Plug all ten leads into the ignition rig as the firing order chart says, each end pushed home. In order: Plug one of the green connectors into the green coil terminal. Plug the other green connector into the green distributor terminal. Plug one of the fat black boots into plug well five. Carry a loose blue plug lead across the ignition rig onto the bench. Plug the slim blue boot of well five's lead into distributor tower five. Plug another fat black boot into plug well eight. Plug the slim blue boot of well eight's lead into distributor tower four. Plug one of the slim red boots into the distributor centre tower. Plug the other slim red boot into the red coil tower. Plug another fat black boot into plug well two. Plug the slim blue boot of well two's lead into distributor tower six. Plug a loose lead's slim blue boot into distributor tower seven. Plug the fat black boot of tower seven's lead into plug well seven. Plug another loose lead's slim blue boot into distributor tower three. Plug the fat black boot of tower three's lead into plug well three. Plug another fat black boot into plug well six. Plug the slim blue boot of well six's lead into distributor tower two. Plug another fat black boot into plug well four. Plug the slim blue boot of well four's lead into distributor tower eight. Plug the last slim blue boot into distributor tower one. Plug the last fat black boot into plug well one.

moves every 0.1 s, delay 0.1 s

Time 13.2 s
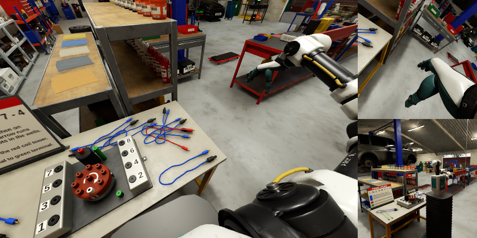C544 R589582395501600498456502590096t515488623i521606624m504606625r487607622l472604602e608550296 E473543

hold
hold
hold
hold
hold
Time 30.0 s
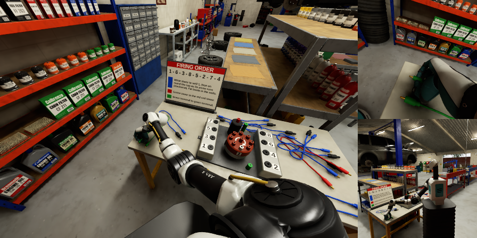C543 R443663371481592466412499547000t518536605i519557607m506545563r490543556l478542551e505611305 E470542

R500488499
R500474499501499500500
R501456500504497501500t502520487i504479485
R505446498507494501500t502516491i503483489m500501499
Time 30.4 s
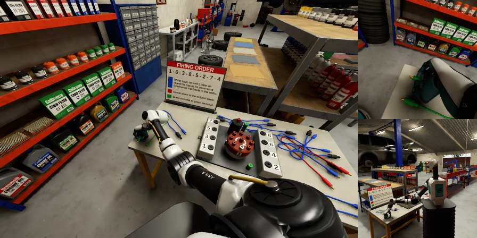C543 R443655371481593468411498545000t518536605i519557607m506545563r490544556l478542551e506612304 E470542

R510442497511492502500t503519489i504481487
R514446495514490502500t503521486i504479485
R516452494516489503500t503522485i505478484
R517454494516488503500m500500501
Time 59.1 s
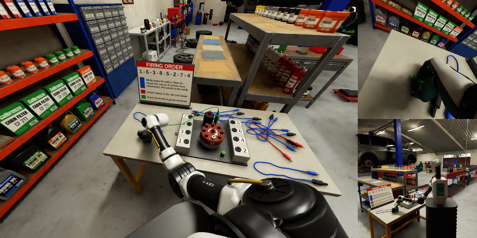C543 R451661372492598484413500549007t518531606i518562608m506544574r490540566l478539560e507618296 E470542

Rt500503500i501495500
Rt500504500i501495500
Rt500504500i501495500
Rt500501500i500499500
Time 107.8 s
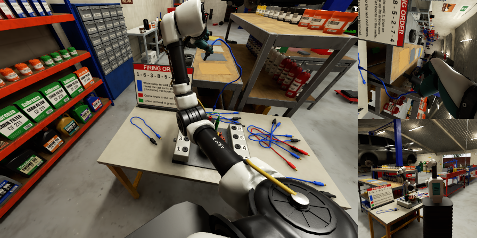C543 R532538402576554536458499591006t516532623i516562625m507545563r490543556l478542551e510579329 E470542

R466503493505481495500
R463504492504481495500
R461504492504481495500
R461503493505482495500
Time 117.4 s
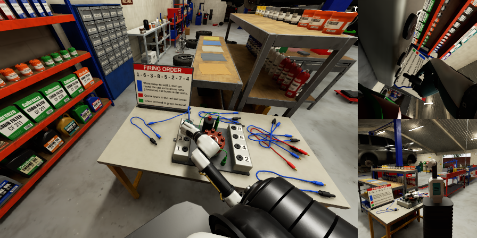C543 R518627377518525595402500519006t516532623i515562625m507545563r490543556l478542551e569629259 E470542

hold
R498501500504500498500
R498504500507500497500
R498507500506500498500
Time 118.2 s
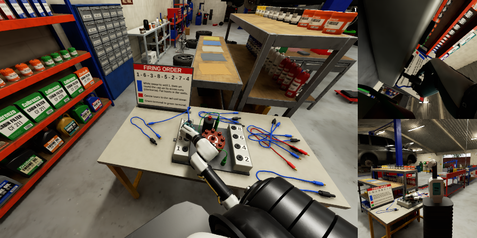C543 R518631377519517597402501519006t515532623i515562625m507545563r490543556l478542551e566630257 E470542

R499504500
hold
hold
Rt506537482i510456472
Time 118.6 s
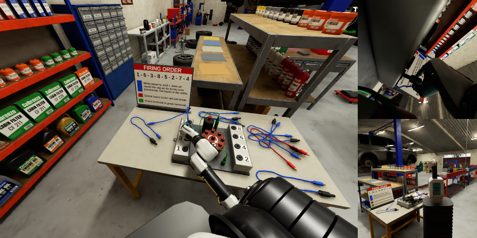C543 R518631378519517597402501519006t513532623i515562625m507545563r490543556l478542551e566631257 E470542

hold
hold
R500500499
R500497499
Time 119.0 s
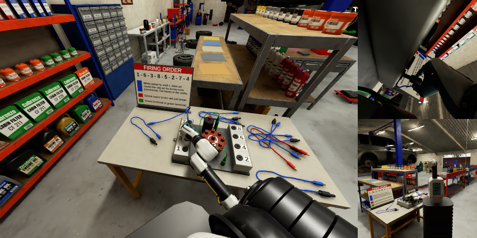C543 R518631378519517597402501519006t513533623i515563625m507545563r490543556l478542551e566631257 E470542

R500494499
R499492500
R498493500
hold
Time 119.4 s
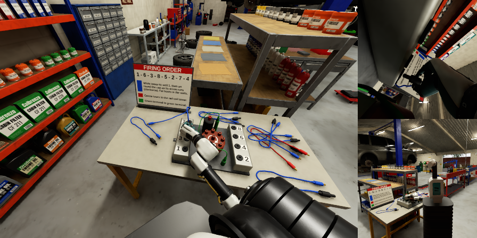C543 R518629377519518597402501519006t514532623i515562625m507545563r490543556l478542551e566630257 E470542

hold
hold
Rt507538481i510456473
R499498500
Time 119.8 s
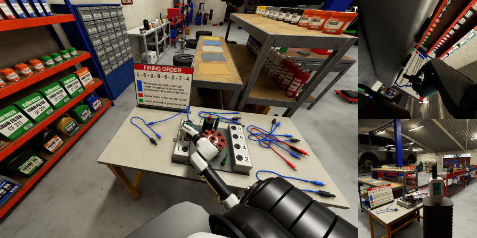C543 R518629377519518597402501519006t514532623i515562625m507545563r490543556l478542551e566630257 E470542

R498499502502500501500
R497501503503500502500
R497503502502500502500
R497503500
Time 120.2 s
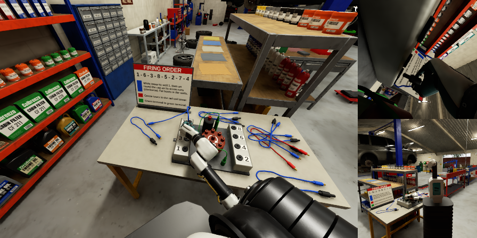C543 R518630378519516597402499519006t515532623i515562625m507545563r490543556l478542551e566631257 E470542

R498503500
R499503500
R499503499
R500503498
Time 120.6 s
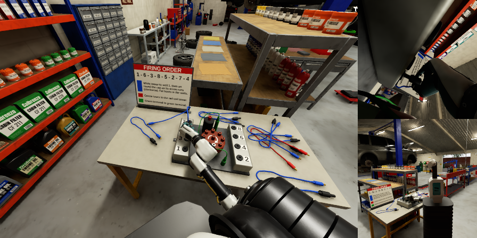C543 R517631378519515597402499519006t515532623i515562625m507545563r490543556l478542551e565631257 E470542

hold
hold
hold
hold
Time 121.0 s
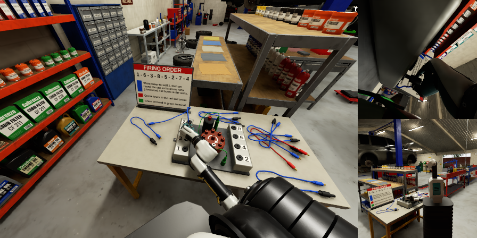C543 R518632378519515597402499519006t515532623i515562625m507545563r490543556l478542551e566631257 E470542

hold
hold
R499498500494501503500
R499498500488501505500
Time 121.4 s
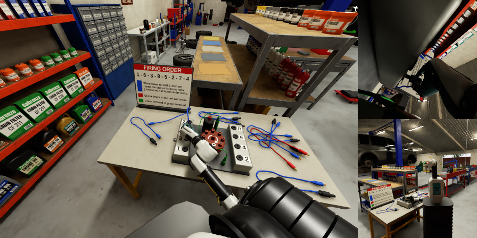C543 R518632378519516597402498519006t515532623i515562625m507545563r490543556l478542551e566631257 E470542

R499497500484500506500
R500498500484500505500
R500498499484500505500
R500499499483500506500
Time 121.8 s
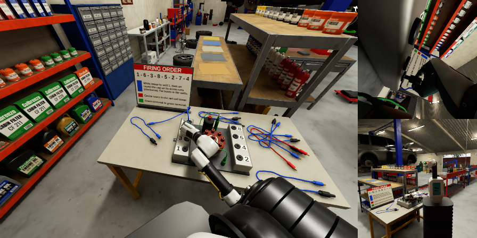C543 R518632378517537591402494521006t514532623i515562625m507545563r490543556l478542551e570629263 E470542

R500499499483500506500
R500499499483500506500
R500500498483500506500
R501500499484501506500
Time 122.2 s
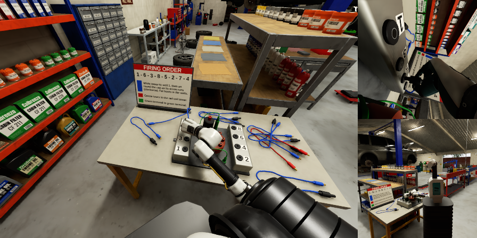C543 R518633378513558581403491522004t512534623i515562625m507545563r490543556l478542551e577624271 E470542

R501504499490503505500
R500510498496506504500t510535482
R500514497499508504500
R500513497500509504500
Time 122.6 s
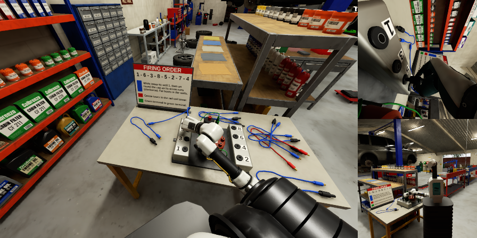C543 R518634378512567574405486528005t511534623i515562625m507545563r490543556l478542551e576624272 E470542

R500516497499510502500
R499516498499511500500t513535482
R499515498498512500500t511538480i510456475
R498509498498511499500
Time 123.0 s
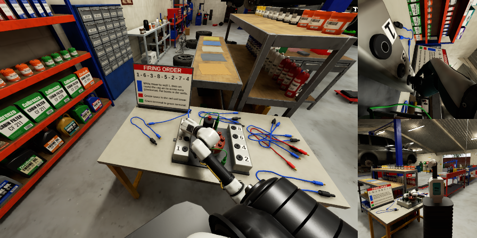C543 R518637378519566573410482540005t509534622i515563625m507545563r490543556l478542551e565630267 E470542

R498505499497507498500
R499502499497503497500
R499498500497501496500
R499496500497501496500
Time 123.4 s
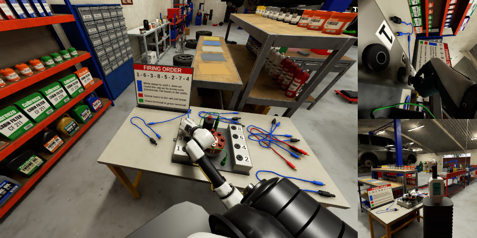C543 R518637378526567569413484547004t508534622i515563625m507545563r490543556l478542551e560632267 E470542

hold
R499497499
Rt510536482i509458477
Rt510537481i509457476
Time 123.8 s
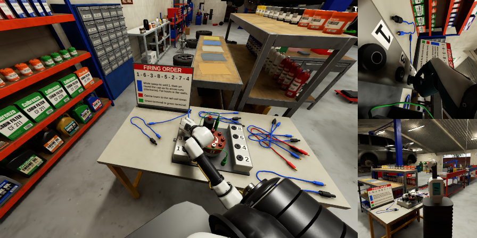C543 R518637378528568568413488548005t510534623i515563625m507545563r490543556l478542551e559632268 E470542

Rt511539479i510455474
Rt509535482i508459478m500500501r500500501
R499498499t507518493i504476491m500499505r500498503l500499501
Rt505497501i500499499m499499510r500497505l501499504
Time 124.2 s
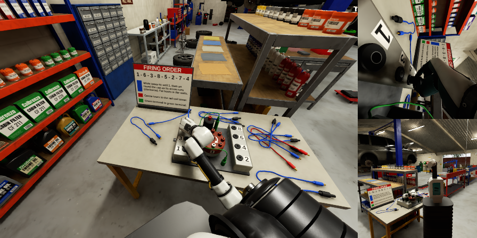C543 R518637378528568568413488548005t511533623i516563625m507544564r490543557l478542551e558632268 E470542

Rt504489502i499508500m499500507r500498509l501498505
Rt505489501i499510500m500500503r500499507
Rt504490501i499510500m500500502
R498495497t501496500i500504500m500500503r500500502l500500502
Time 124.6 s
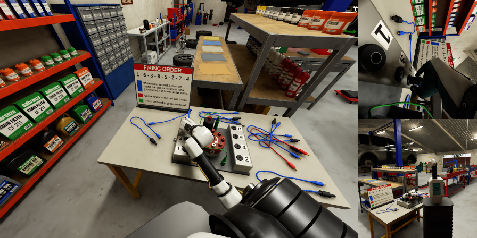C543 R518637378528568568413488548021t516522624i515572625m506544571r490540565l479540556e558632268 E470542

R496489492t499500500i500499500m500500502
R493480486i500498500m500500502l500500502
R491472480
R490468477t500501500l500500501
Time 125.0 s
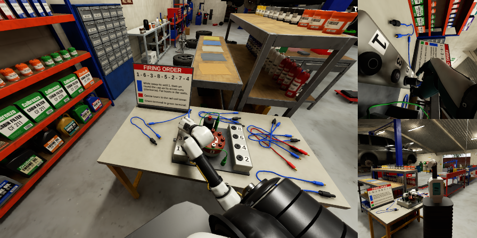C543 R516630373528568568413488548021t515522624i515572625m506543574r490540566l478540558e554633267 E470542

R491467478
R492470481l501500501
R493476486
R495485491
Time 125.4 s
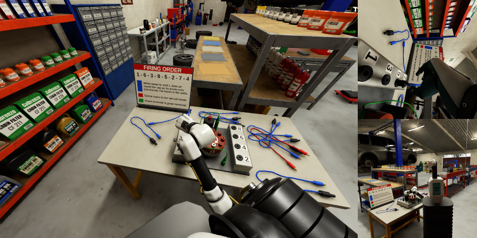C543 R513618365528568568413488548020t515522624i515572625m506543574r490540566l479540559e544635266 E470542

hold
Rl500499500
hold
hold
R501488504498501500500
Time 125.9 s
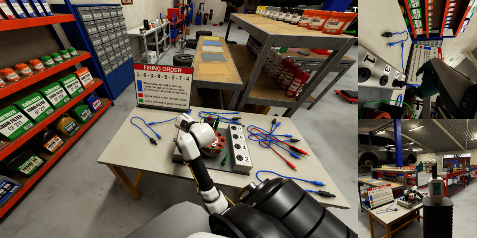C543 R513617364528568568413488548020t515522624i515572625m506543574r490540566l479539559e542635266 E470542

R504478510497502500500
R512470520495504499500
R521469526492507498500
R530470530492511498500
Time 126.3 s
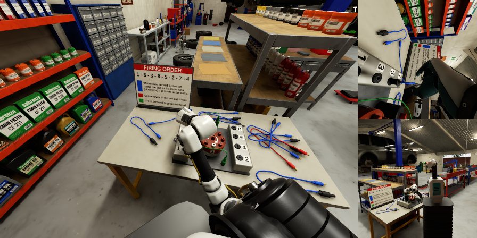C543 R516609370531571563415491552020t515522624i515572625m506543574r490540566l479539559e550630285 E470542

R534474529493513499500
R536480527495513500500
R538484527496514500500
R540487527497515500500
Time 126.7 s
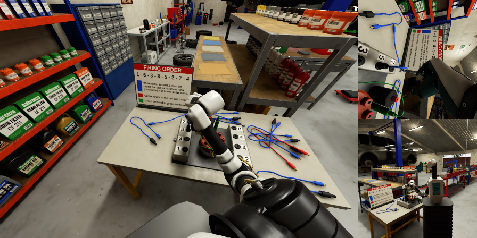C543 R531600381542576549426498567020t515522624i515572625m506543574r490540566l479539559e568615300 E470542

R542489526499516501500
R543491524500517501500
R544494522500517502500
R544497521501517502500
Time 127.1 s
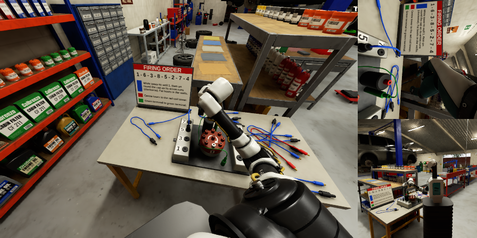C543 R549597391551578536443499582020t515522624i515572625m506543574r490540566l479539559e582602304 E470542

R544498519503517502500
R535499514503513502500
R525497509502509501500
R512498504501505500500
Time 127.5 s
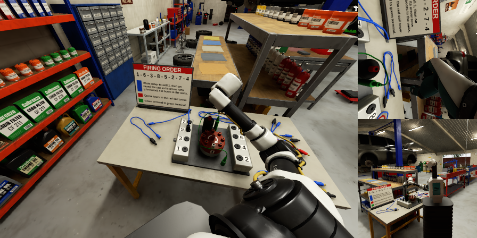C543 R566597397555579527462495592020t515522624i515572625m506543574r490540566l479539559e591592303 E470542

R503498501501502500500
hold
hold
hold
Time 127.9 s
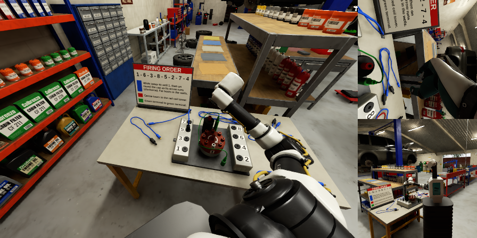C543 R568597398555579526464494593020t515522624i515572625m506543574r490540566l479539559e592592303 E470542

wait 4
B499499502
B495495507
B490491514
B484486521
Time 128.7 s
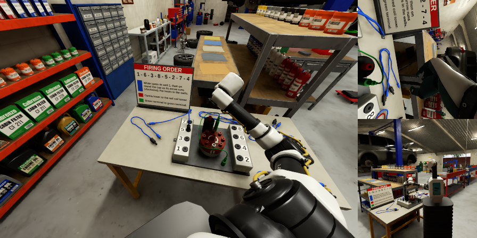C543 R569597398555579526464494593020t515522624i515572625m506543574r490540566l479539559e593592303 E470542

B479481527
B475477533
B472474537
B470472540
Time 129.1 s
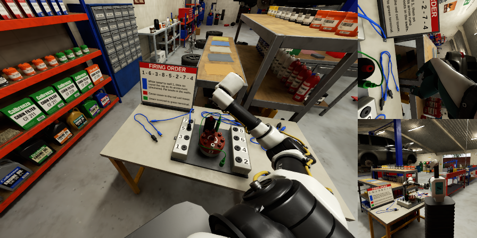C543 R569597398555579526464494593020t515522624i515572625m506543574r490540566l479539559e593591304 E470542

B469470542
B469470542
B470471542
B472474539
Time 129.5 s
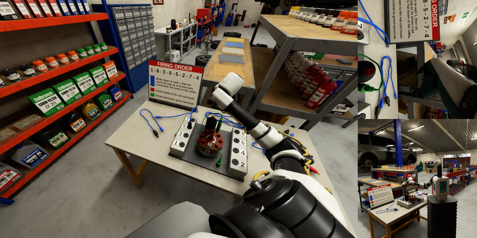C543 R568597398555579526464494593020t515522624i515572625m506543574r490540566l479539559e592592304 E470542

B474476535
B478479530
B482483525
B487488518
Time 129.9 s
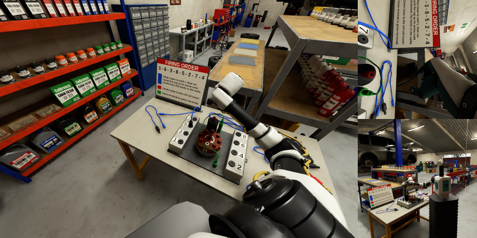C543 R568597398555579526464494593020t515522624i515572625m506543574r490540566l479539559e591592304 E470542

B492493510
hold
hold
hold
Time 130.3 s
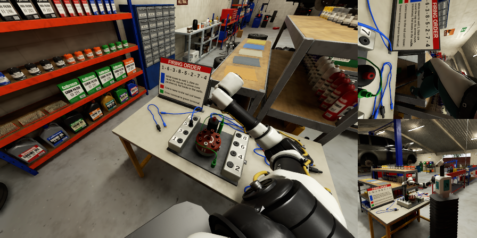C543 R568597398555579526464494593020t515522624i515572625m506543574r490540566l479539559e591592304 E470542

hold
hold
R501499499
hold
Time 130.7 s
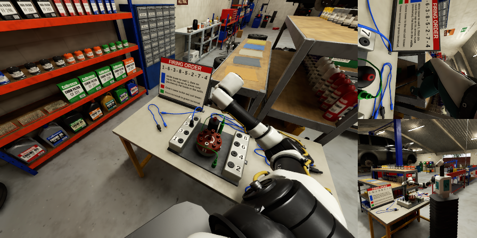C543 R568597398555579526464494593020t515522624i515572625m506543574r490540566l479539559e592592303 E470542

hold
hold
R508494504499503501500
R520492510498506502500
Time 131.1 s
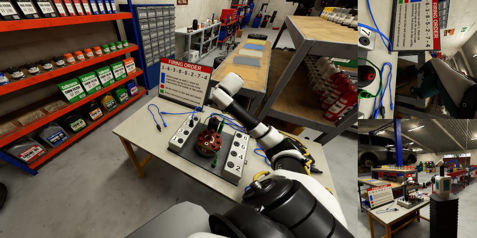C543 R569597398555579526465494593020t515522624i515572625m506543574r490540566l479539559e592591304 E470542

R534496517497511503500
R544504521497514503500
R550508521497515504500
R552510519497515504500
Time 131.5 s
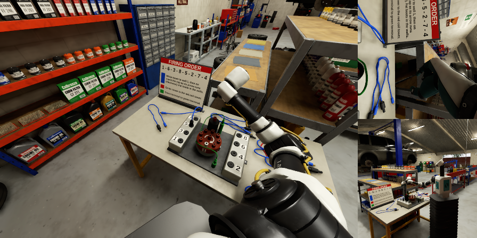C543 R584597405555583513480497598020t515522624i515572625m506543574r490540566l479539559e590589307 E470542

R552512517498515504500
R550518515498514504500
R547526512499513504500
R542533508499512504500
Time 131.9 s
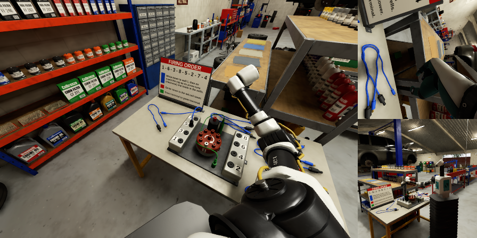C543 R605604411550587499501501600020t515522624i515572625m506543574r490540566l479539559e585588312 E470542

R536540501499512503500
R528544493500511502500
R520546483501512500500
R512547474501512498500
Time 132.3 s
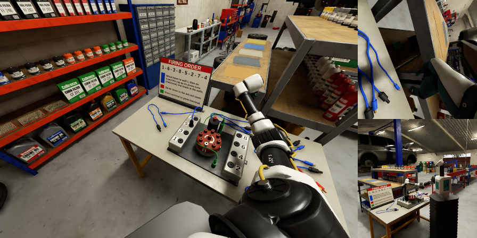C543 R618621410545589490517502598020t515522624i515572625m506543574r490540566l479539559e584591311 E470542

R504546470501510498500
R499545471502507498500
R498537478501505499500
R499527487
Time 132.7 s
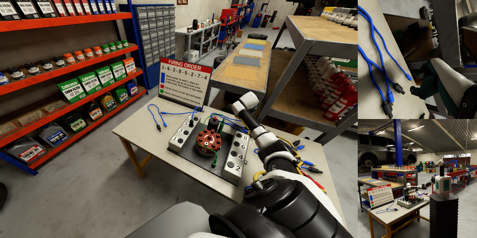C543 R620641399546588486530500595020t515522624i515572625m506543574r490540566l479539559e588598301 E470542

R500514495
hold
hold
hold
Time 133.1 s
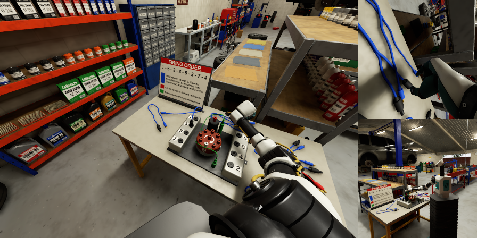C543 R620646397545588485531500595020t515522624i515572625m506543574r490540566l479539559e588600300 E470542

hold
hold
R499497498
hold
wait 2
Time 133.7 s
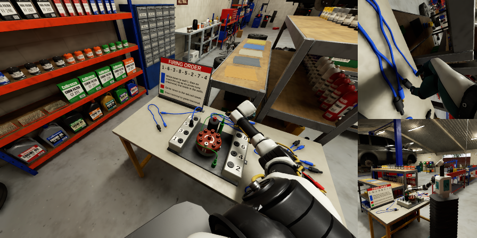C543 R620646397545588485531500595020t515522624i515572625m506543574r490540566l479539559e588599300 E470542

R502489500
R505480502499500502500
R508469503497501505500
R508463503495501507500
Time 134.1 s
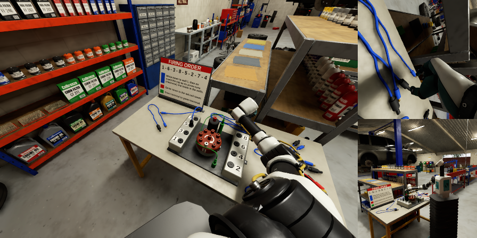C543 R622640398542589483531503595020t515522624i515572625m506543574r490540566l479539559e590595302 E470542

R504460497496501504500
R498463490497501499500
R494475485499500495500
R493487486500499494500
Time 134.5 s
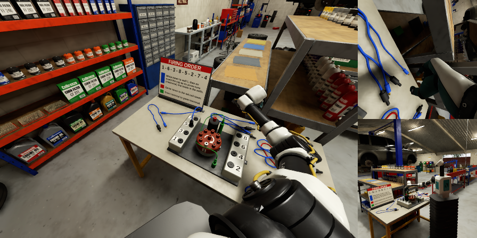C543 R622627396542588479532507594020t515522624i515572625m506543574r490540566l479539559e596586301 E470542

R495496491
hold
hold
hold
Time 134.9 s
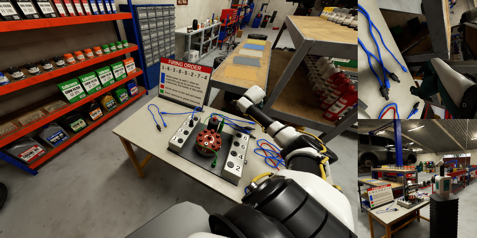C543 R621626394545587479532506595020t515522624i515572625m506543574r490540566l479539559e599584300 E470542

R499498498
B503499500
B512497499
B524495498
